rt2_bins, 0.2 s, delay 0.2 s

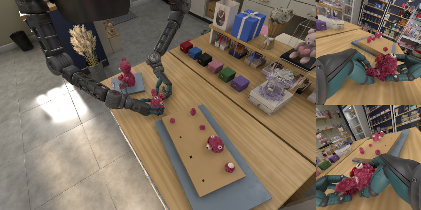R 364 210 37, -45 68 -58, 83 55 1, 75, tips 17 5 125, 25 95 125, 6 97 125, -10 43 55. L 296 243 25, 64 -43 -63, -56 -83 0, 26, tips 18 -27 127, 23 -70 125, 3 -65 122, -10 -40 66. Base. Camera 929 211 729, -63 1 -78, 13 99 -9

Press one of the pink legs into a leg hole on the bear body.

0 125 129 128 128 128 128 95 128 128 128 128 128 128 128 128 128 128 128 128 132 126 128 128 128 128 226 128 128 128 128 128 128 128 128 128 128 128 128 128 128 128
